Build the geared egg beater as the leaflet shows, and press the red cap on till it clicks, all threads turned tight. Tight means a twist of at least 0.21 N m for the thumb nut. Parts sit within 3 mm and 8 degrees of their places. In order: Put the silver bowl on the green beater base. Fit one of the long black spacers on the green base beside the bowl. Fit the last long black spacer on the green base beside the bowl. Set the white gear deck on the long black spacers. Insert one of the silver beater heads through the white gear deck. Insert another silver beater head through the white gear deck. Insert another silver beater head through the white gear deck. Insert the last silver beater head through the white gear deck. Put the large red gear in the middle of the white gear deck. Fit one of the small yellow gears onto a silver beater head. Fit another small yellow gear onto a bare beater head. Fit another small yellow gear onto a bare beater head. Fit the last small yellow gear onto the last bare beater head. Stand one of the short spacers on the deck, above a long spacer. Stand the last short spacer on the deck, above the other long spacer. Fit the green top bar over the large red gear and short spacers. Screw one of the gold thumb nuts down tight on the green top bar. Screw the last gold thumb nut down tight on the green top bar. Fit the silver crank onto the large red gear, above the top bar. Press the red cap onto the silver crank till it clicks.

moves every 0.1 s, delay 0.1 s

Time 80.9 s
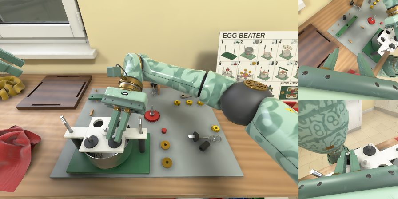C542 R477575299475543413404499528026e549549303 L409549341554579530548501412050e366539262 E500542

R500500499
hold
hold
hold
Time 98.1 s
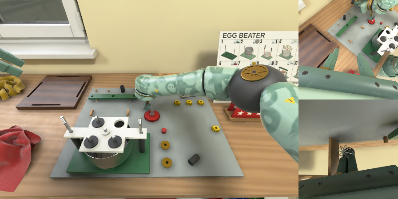C542 R505596390513553584402517505003e551538304 L409549341554579530548501412050e366539262 E500542

R495456496500490505500
R497450498500487507500
R498448498501486508500e535472495
R500449494501485507500
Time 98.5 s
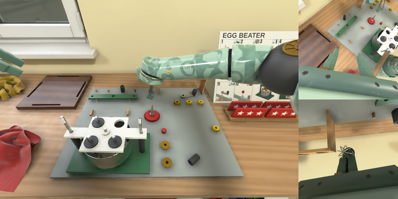C542 R503576389494553585401508488003e564527303 L409549341554578530548500412050e366539262 E500542

R503453487500484507500
R510463477500483506500
R517473467501482504500
R522485460501483503500e556494478
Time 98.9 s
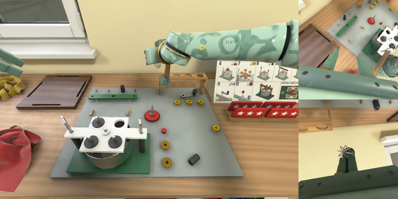C542 R507560379469551580407501464003e584520297 L409549341554578530548500412050e366539262 E500542

R524494456501485502500e553498475
R525499455500485501500e548501473
R525500454500485500500e547502469
R525504454501485500500e544506467
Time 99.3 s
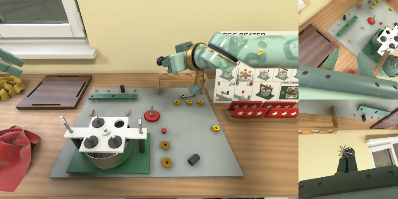C542 R517558360451549572417500444003e606519285 L409549341554578530548501412050e366539262 E500542

R525509455501485501500e541508465
R523517457500485501500
R522524458500484501500
R519531462500484500500
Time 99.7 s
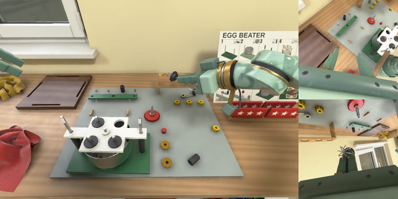C542 R527564341435547560432500427003e621524269 L409549341554578530548501412050e366539262 E500542

R516535468500486500500
R511528478500490501500
R507519486500493501500
R505514490500495500500
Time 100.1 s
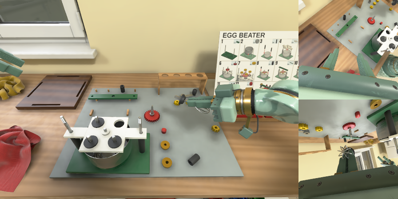C542 R531576330426546549445500417003e626525262 L409549341554579530548501412050e366539262 E500542

R504512493500497499500
R504511493500497500500e495488502
R504511491500496500500e499495500
R505513489500495500500e503505497
